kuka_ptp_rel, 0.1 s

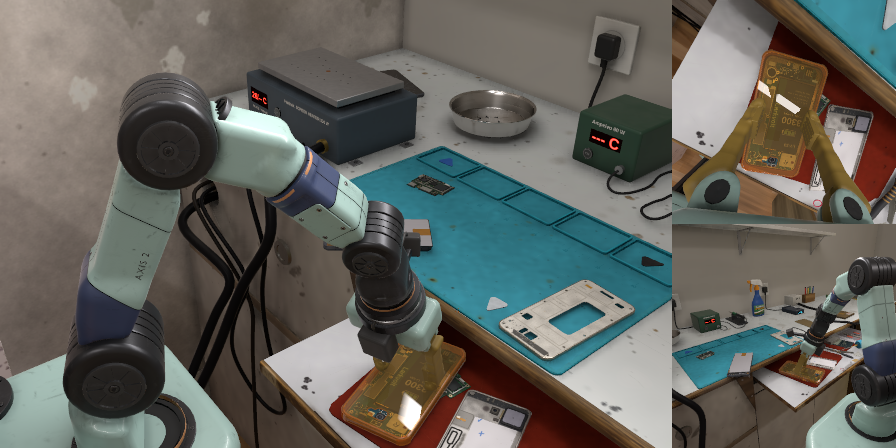R joints 25 11 124 28 32 -67, 350 -71 730, 34 12 -93, 35 -94 1, 45. Torso joints 492. Camera -74 -507 1283, 51 68 -52, 80 -60 -1

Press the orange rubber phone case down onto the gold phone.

PTP_REL {A1 -0.04, A2 0.83, A3 0.05, A4 0.63, A5 -0.73, A6 -0.72}
